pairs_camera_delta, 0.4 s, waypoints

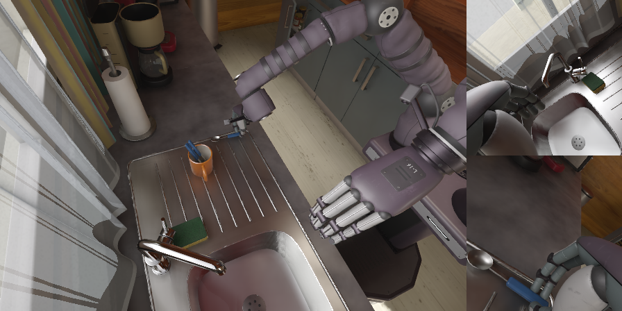R 26 -89 938, 0 59 81, -30 -77 56, 8, tips 15 30 139, 24 53 140, 6 53 140, -9 34 63, -22 33 56. L 203 88 436, -2 58 82, 93 -30 24, 114, tips 15 24 137, 21 -109 141, 4 -109 141, -13 -110 136, -28 -111 118. Camera 1608, 3 -58 -82

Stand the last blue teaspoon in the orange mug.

R: position x=-18 y=-32 z=-85 rotation rx=+7.4 ry=+0.7 rz=-18.6 grip=-8 thumb thumb_x=+2 thumb_y=+22 thumb_z=-8 index index_x=-2 index_y=-11 index_z=-5 middle middle_x=+0 middle_y=-12 middle_z=-6 ring ring_x=+0 ring_y=+2 ring_z=-5 little little_x=+0 little_y=+1 little_z=-3 | L: position x=+1 y=+0 z=+0 rotation rx=+0.0 ry=-0.1 rz=+0.1
